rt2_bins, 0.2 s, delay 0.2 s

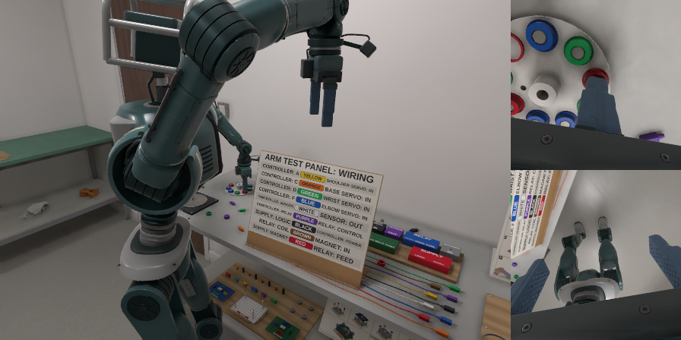R 393 -137 556, 0 0 -100, 0 -100 0, 110. L 227 618 33, 1 0 -100, 17 -98 0, 0. Base. Camera 229 -815 701, 3 93 -37, 100 -4 0

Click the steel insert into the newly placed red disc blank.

0 128 128 128 128 128 128 0 128 128 124 128 128 128 255 128 128 128
